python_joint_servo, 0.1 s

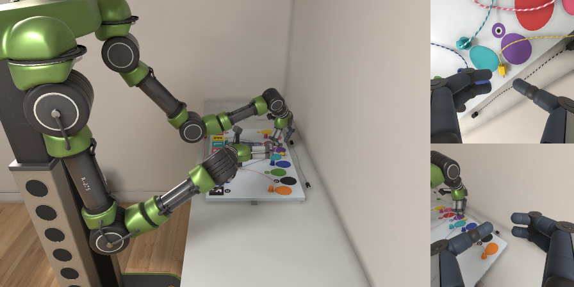R joints -15 -1 123 60 -73 34, 556 48 1121, 83 55 -11, 56 -79 25, 25, tips 0 -22 129, 12 21 130, -12 21 131. L joints 13 29 80 -15 -73 -153, 679 381 934, 3 -5 -100, 77 64 -1, 29, tips 0 24 130, 12 -22 130, -12 -22 131. Torso joints 648. Base. Camera 424 -824 1629, -3 87 -50, 100 2 -3
right.servo_j([-0.263, -0.021, 2.153, 1.050, -1.269, 0.591])
right.gripper.move(0.025)
right.move_thumb(0.000, -0.022, 0.129)
right.move_index(0.012, 0.021, 0.130)
right.move_middle(-0.012, 0.021, 0.131)
left.servo_j([0.229, 0.507, 1.405, -0.260, -1.268, -2.665])
left.gripper.move(0.029)
left.move_thumb(0.000, 0.024, 0.130)
left.move_index(0.012, -0.022, 0.130)
left.move_middle(-0.012, -0.022, 0.131)
torso.move(0.648)
base.move(0.000, 0.000, 0.000)

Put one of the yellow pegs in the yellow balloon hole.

right.move_middle(-0.012, 0.020, 0.131)
left.servo_j([0.226, 0.500, 1.345, -0.268, -1.205, -2.643])
left.move_index(0.012, -0.023, 0.131)
left.move_middle(-0.012, -0.023, 0.131)
